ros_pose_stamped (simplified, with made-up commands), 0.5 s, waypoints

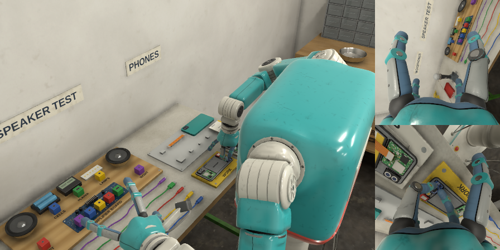R 303 -169 21, 2 -1 -100, 11 99 -1, 8, tips 0 -12 122, 79 0 120, 0 9 121, -80 0 120. L 230 468 349, 87 -38 -30, -48 -80 -38, 126, tips 0 73 123, 73 0 123, 0 -73 123, -73 0 123. Base. Camera -139 823 902, 43 -70 -56, -86 -52 -2
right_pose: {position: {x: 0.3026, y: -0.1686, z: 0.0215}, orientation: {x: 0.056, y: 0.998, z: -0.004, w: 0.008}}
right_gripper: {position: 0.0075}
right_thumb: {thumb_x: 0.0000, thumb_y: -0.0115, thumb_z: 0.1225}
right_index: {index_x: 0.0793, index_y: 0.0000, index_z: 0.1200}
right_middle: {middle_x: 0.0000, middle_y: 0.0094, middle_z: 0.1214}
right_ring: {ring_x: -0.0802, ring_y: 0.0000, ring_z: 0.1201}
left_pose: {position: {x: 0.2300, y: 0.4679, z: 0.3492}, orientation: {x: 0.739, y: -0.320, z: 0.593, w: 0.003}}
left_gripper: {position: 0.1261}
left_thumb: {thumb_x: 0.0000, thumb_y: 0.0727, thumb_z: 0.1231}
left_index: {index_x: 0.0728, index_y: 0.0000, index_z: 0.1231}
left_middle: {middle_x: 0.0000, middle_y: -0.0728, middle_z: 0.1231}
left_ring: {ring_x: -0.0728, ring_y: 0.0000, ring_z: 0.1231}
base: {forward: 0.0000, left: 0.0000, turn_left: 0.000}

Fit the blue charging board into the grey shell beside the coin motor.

right_pose: {position: {x: 0.3016, y: -0.1700, z: 0.0114}, orientation: {x: 0.056, y: 0.998, z: -0.005, w: 0.005}}
right_gripper: {position: 0.0000}
right_thumb: {thumb_x: 0.0000, thumb_y: -0.0063, thumb_z: 0.1207}
right_index: {index_x: 0.0789, index_y: 0.0000, index_z: 0.1202}
right_middle: {middle_x: 0.0000, middle_y: 0.0046, middle_z: 0.1188}
right_ring: {ring_x: -0.0801, ring_y: 0.0000, ring_z: 0.1202}
left_pose: {position: {x: 0.2305, y: 0.4677, z: 0.3492}, orientation: {x: 0.739, y: -0.320, z: 0.593, w: 0.003}}
